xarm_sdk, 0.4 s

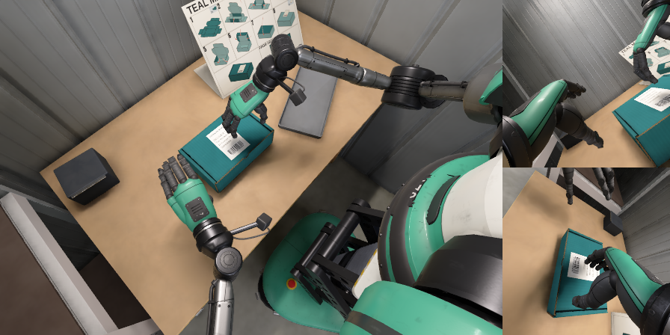R 482 -40 937, -1 -6 -100, 40 92 -6, 74, tips 15 3 124, 21 92 126, 4 91 125, -12 92 122, -28 94 108. L 468 182 974, 70 -22 -67, -65 19 -74, 96, tips 15 12 123, 21 -106 124, 3 -107 126, -12 -107 122, -28 -104 102. Base. Camera 213 249 1504, 29 -32 -90, -75 -66 -1
right.set_servo_cartesian([482.3, -39.9, 936.7, -176.8, 1.1, 156.5])
right.set_gripper_position(655)
right.move_thumb(14.8, 2.5, 124.4)
right.move_index(21.3, 91.6, 125.6)
right.move_middle(4.1, 91.4, 125.3)
right.move_ring(-12.4, 92.0, 121.8)
right.move_little(-27.7, 93.6, 107.6)
left.set_servo_cartesian([468.2, 181.9, 974.3, -132.4, -0.7, -107.0])
left.set_gripper_position(850)
left.move_thumb(15.1, 12.4, 123.0)
left.move_index(21.1, -105.8, 124.2)
left.move_middle(3.5, -106.6, 125.6)
left.move_ring(-12.4, -106.7, 121.9)
left.move_little(-27.9, -104.2, 102.3)
base.move(0.0, 0.0, 0.0)

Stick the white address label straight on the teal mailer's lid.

right.set_servo_cartesian([471.9, -91.1, 962.0, -186.8, 1.2, 143.3])
right.set_gripper_position(850)
right.move_thumb(14.8, -12.5, 123.4)
right.move_index(21.3, 105.6, 124.6)
right.move_middle(4.1, 106.4, 125.3)
right.move_ring(-12.5, 106.7, 121.9)
right.move_little(-27.7, 103.6, 102.6)
left.set_servo_cartesian([467.9, 181.5, 974.3, -132.4, -0.7, -106.9])
left.move_thumb(15.0, 12.2, 123.6)
left.move_index(21.5, -106.0, 124.5)
left.move_middle(3.5, -106.8, 125.5)
left.move_ring(-12.4, -106.6, 122.0)
left.move_little(-27.9, -104.5, 102.3)
